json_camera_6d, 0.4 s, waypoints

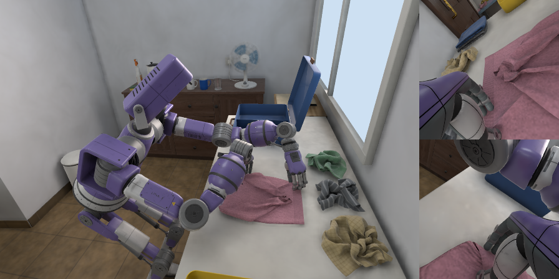R 147 156 1076, 7 87 49, 30 -48 82, 35, tips 15 21 125, 21 70 126, 4 72 125, -13 73 121. L 344 182 999, 15 86 48, -12 -47 88, 31, tips 15 -24 125, 21 -71 125, 4 -70 125, -12 -70 122. Base. Camera 690, -7 -87 -49
{"right": {"position": [0.147, 0.156, 1.076], "rotation": [-0.950, -0.092, 0.298, 0.304, -0.484, 0.821], "gripper": 0.035, "thumb": [0.015, 0.021, 0.125], "index": [0.021, 0.070, 0.126], "middle": [0.004, 0.072, 0.125], "ring": [-0.013, 0.073, 0.121]}, "left": {"position": [0.344, 0.182, 0.999], "rotation": [-0.981, 0.188, -0.036, -0.122, -0.468, 0.875], "gripper": 0.031, "thumb": [0.015, -0.024, 0.125], "index": [0.021, -0.071, 0.125], "middle": [0.004, -0.070, 0.125], "ring": [-0.012, -0.070, 0.122]}, "base": [0.000, 0.000, 0.000]}

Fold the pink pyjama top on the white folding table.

{"right": {"position": [0.147, 0.161, 1.074], "rotation": [-0.950, -0.095, 0.297, 0.305, -0.483, 0.821], "gripper": 0.019, "thumb": [0.015, 0.029, 0.124], "index": [0.021, 0.061, 0.125], "middle": [0.004, 0.064, 0.125], "ring": [-0.013, 0.066, 0.121]}, "left": {"position": [0.346, 0.188, 0.998], "rotation": [-0.982, 0.186, -0.038, -0.123, -0.469, 0.875], "gripper": 0.019, "thumb": [0.015, -0.030, 0.124], "index": [0.021, -0.065, 0.125], "middle": [0.004, -0.062, 0.125], "ring": [-0.012, -0.062, 0.122]}, "base": [0.000, 0.000, 0.000]}
